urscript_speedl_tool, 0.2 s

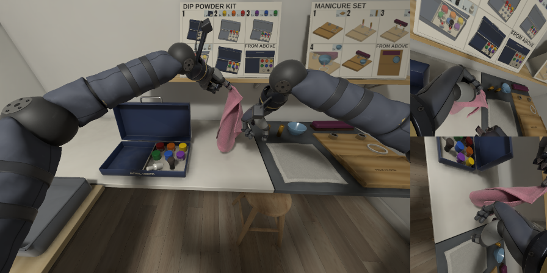R 183 296 404, 39 92 0, -63 26 73, 33, tips 15 23 124, 24 71 125, 6 71 125, -10 40 66, -22 39 60. L 93 162 535, 87 49 8, 21 -20 -96, 0, tips 8 -49 122, 17 -54 126, 6 -46 62, -10 -43 56, -22 -41 51. Base. Head -4 36. Camera 498, 0 59 81, 100 0 0

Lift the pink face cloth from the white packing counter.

speedl(in_tool([0.010, 0.098, -0.029, 0.04, -0.59, 0.07]), a=5) # right
rq_move(169) # right
set_thumb([0.000, 0.000, 0.000]) # right
set_index([0.000, -0.001, 0.000]) # right
set_middle([-0.005, 0.001, 0.000]) # right
set_ring([0.000, 0.000, 0.000]) # right
set_little([0.000, 0.000, 0.000]) # right
speedl(in_tool([0.000, 0.000, 0.000, 0.00, 0.00, 0.00]), a=5) # left
rq_move(255) # left
set_thumb([0.000, 0.000, 0.000]) # left
set_index([0.000, 0.000, 0.000]) # left
set_middle([0.000, 0.000, 0.000]) # left
set_ring([0.000, 0.000, 0.000]) # left
set_little([0.000, 0.000, 0.000]) # left
set_base([0.000, 0.000, 0.00])
set_head([0.00, 0.00])
